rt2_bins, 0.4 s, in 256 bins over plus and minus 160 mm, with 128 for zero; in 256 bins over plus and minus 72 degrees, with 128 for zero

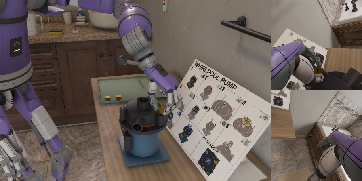R 392 -344 222, 0 0 -100, 100 0 0, 96, tips 15 -12 123, 21 106 124, 4 106 125, -13 107 122. L 610 43 205, 0 1 -100, -99 10 0, 17, tips 17 -30 123, 24 -61 125, 6 -61 124, -10 -40 61. Base. Camera 828 -571 596, -40 80 -45, 89 45 1

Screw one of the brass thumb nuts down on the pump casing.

0 128 128 128 128 128 128 0 128 128 128 128 128 128 128 128 128 128 128 128 128 128 128 128 127 70 250 127 134 131 128 125 129 128 125 130 128 127 125 128 128 128
